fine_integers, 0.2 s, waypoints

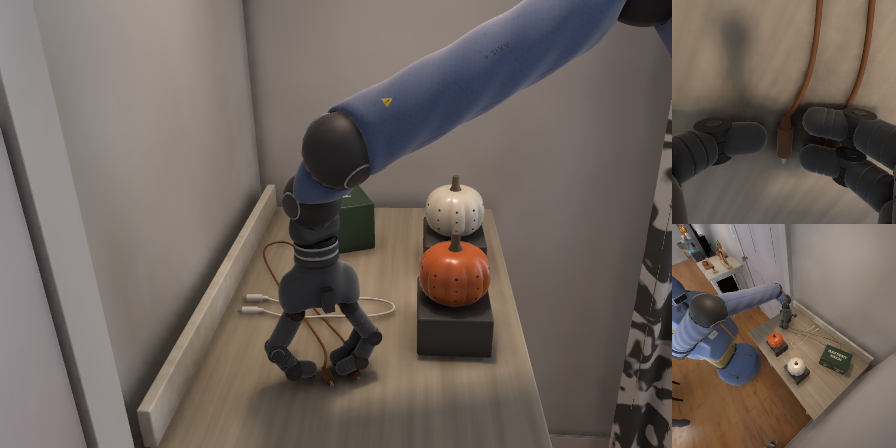R 649 241 10, -5 1 -100, -18 -98 0, 24, tips 0 -24 158, 15 23 160, -15 23 160. Base. Camera -25 560 586, 81 -42 -42, -47 -88 -4
64881,24125,986,-31211,2807,772,2394,0,-2384,15830,1517,2260,15963,-1517,2259,15963,0,0,0

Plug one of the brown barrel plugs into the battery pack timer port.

65004,25195,786,-31223,2658,737,2362,0,-2402,15842,1517,2280,15975,-1517,2280,15975,1,-3,-2
